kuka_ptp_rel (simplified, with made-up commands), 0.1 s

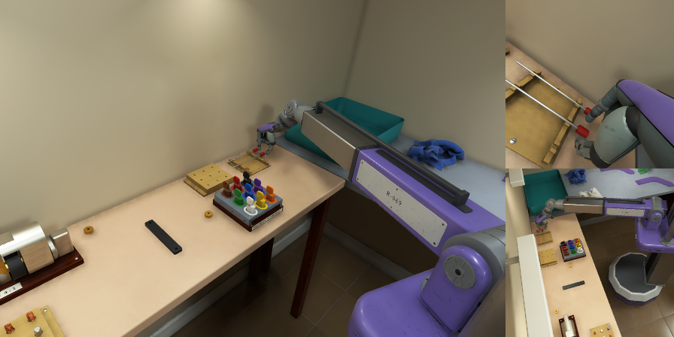R joints 2 87 263 22 -56 -31, 886 40 46, -2 7 -100, 92 38 0, 10, tips 15 27 122, 15 68 123, 6 36 87, -8 31 78, -18 33 70. Torso joints 644. Base. Camera -134 577 684, 76 -37 -54, -39 -92 8

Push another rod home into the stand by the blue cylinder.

; hold
